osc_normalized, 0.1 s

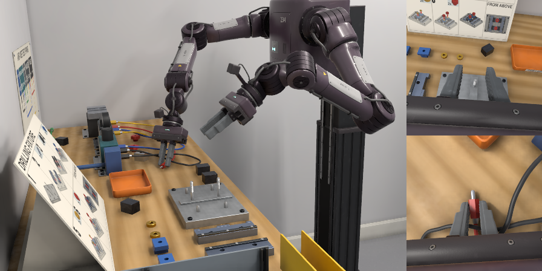R 572 52 867, 32 38 -87, 76 -65 0, 15. L 521 420 1058, 82 0 -58, 0 -100 0, 34. Base. Camera 826 1514 1358, -25 -93 -26, -96 27 -4

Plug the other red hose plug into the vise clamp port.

[-0.008, 0.006, 0.104, 0.000, 0.000, 0.000, 1.00, 0.000, 0.000, 0.000, 0.000, 0.000, 0.000, 0.37, 0.000, 0.000, 0.000]
